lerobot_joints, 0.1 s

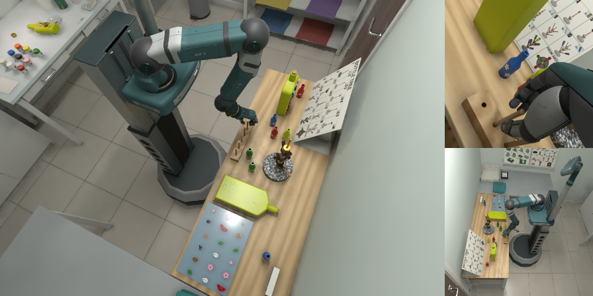R joints -25 74 129 -61 0, 363 161 99, 0 0 -100, 90 43 0, 20, tips 15 29 125, 21 63 126, 4 63 126. Torso joints 858. Base. Camera 550 -421 1163, -21 35 -91, 91 41 -6
{"j1.pos": -25.3, "j2.pos": 74.4, "j3.pos": 129.3, "j4.pos": -60.9, "j5.pos": 0.0, "grip.pos": 21, "thumb_x.pos": 15.3, "thumb_y.pos": 28.5, "thumb_z.pos": 124.5, "index_x.pos": 21.0, "index_y.pos": 63.3, "index_z.pos": 125.7, "middle_x.pos": 3.9, "middle_y.pos": 63.5, "middle_z.pos": 125.6, "t1.pos": 857.9, "forward.pos": 0.0, "left.pos": 0.0, "turn_left.pos": 0.0}

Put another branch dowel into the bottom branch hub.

{"j1.pos": -25.3, "j2.pos": 74.4, "j3.pos": 129.3, "j4.pos": -60.9, "j5.pos": 0.0, "grip.pos": 11, "thumb_x.pos": 15.3, "thumb_y.pos": 33.5, "thumb_z.pos": 124.5, "index_x.pos": 21.0, "index_y.pos": 57.5, "index_z.pos": 125.7, "middle_x.pos": 3.9, "middle_y.pos": 57.7, "middle_z.pos": 125.6, "t1.pos": 857.9, "forward.pos": 0.0, "left.pos": 0.0, "turn_left.pos": 0.0}
